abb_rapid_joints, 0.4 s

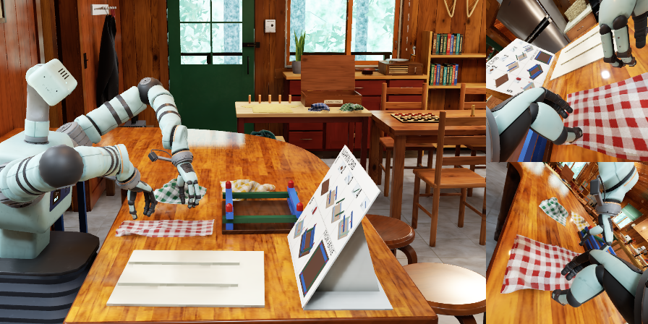R joints 106 77 -84 143 94 -55 62, 367 -83 1070, -4 4 -100, 62 79 0, 29, tips 13 19 104, 18 60 105, 4 60 105. L joints 123 57 -107 114 105 -36 42, 483 25 1069, -5 -4 -100, -63 78 0, 29, tips 13 -19 104, 18 -60 106, 3 -60 105. Torso joints 262. Base. Camera 695 -1695 1626, -3 97 -24, 100 3 0
T_ROB_R: MoveAbsJ [106.1,76.6,-84.1,142.9,94.4,-54.8,62.3], vmax, fine, tool0;
T_ROB_R: g_MoveTo 28.5;
T_ROB_R: Set_thumb [12.5,18.5,104.4];
T_ROB_R: Set_index [17.8,59.5,105.2];
T_ROB_R: Set_middle [3.6,59.7,105.4];
T_ROB_L: MoveAbsJ [122.9,56.9,-107.2,113.9,105.4,-36.1,42.2], vmax, fine, tool0;
T_ROB_L: g_MoveTo 28.8;
T_ROB_L: Set_thumb [13.0,-18.6,104.5];
T_ROB_L: Set_index [17.6,-60.2,105.6];
T_ROB_L: Set_middle [3.2,-59.8,105.4];
Set_torso [262.1];
Set_base [0.0,0.0,0.0];

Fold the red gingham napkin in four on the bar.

T_ROB_R: MoveAbsJ [107.3,72.4,-85.6,141.6,87.9,-60.4,80.0], vmax, fine, tool0;
T_ROB_R: g_MoveTo 28.3;
T_ROB_R: Set_thumb [12.5,18.6,104.4];
T_ROB_R: Set_index [17.5,59.7,105.3];
T_ROB_R: Set_middle [3.5,59.8,105.5];
T_ROB_L: MoveAbsJ [128.8,55.9,-112.7,120.6,89.9,-36.4,70.5], vmax, fine, tool0;
T_ROB_L: g_MoveTo 29.1;
T_ROB_L: Set_thumb [13.1,-18.7,104.5];
T_ROB_L: Set_index [17.8,-60.6,105.3];
T_ROB_L: Set_middle [3.2,-60.1,105.0];
Set_base [0.2,-0.2,0.0];
